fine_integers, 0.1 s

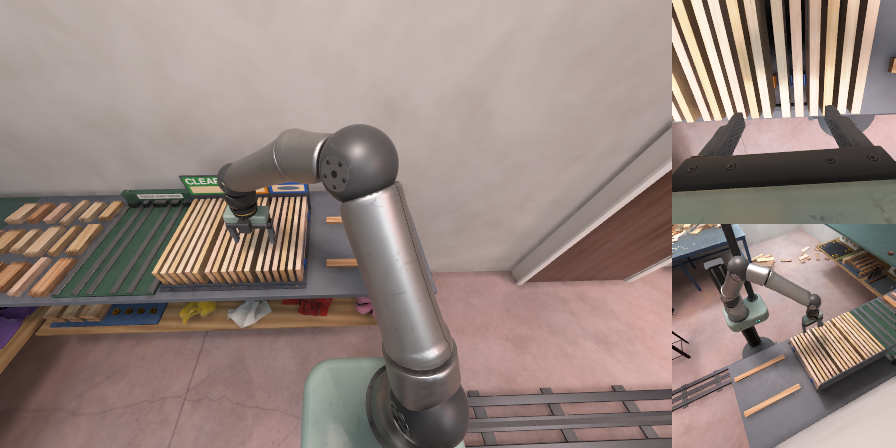R 453 385 188, 0 6 -100, 0 -100 -6, 96. Base. Camera 11 147 739, 67 -2 -74, -3 -100 0
45290,38452,18762,-30795,3,51,9577,0,0,0

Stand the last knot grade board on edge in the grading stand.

45048,38379,18869,-30817,-1,111,9577,-3,0,0
